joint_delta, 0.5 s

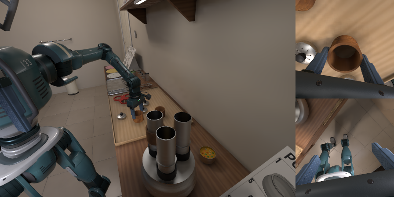R joints 129 47 -96 109 -57 103 -116, 369 -188 1244, 0 0 -100, 0 -100 0, 110. L joints 73 90 -105 118 74 -63 14, 300 417 874, 0 0 -100, -31 -95 0, 65. Torso joints 461. Base. Camera 613 -223 1364, -31 82 -48, 95 31 -8

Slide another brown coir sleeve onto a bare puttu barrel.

R499500500499500500499500 L571501611548589334545490 B500500500
